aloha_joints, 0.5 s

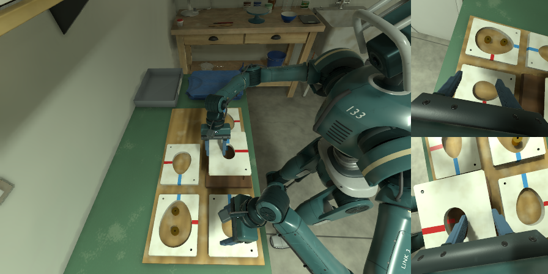R joints 77 18 -73 81 -95 83 -31, 508 7 113, -1 34 -94, 100 2 0, 54. L joints 38 55 -27 120 -128 94 39, 487 298 135, 49 0 -87, 0 -100 0, 75. Torso joints 430. Base. Camera 516 463 749, 4 -64 -76, -100 -2 -4
[0.662, 0.955, -0.478, 2.086, -2.237, 1.642, 0.683, 0.68, 1.336, 0.323, -1.275, 1.420, -1.650, 1.453, -0.549, 0.49, 0.430, 0.000, 0.000, 0.000]

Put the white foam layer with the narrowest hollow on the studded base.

[0.664, 0.954, -0.478, 2.085, -2.237, 1.643, 0.682, 0.68, 1.327, 0.325, -1.278, 1.418, -1.654, 1.444, -0.552, 0.40, 0.430, 0.000, 0.000, 0.000]
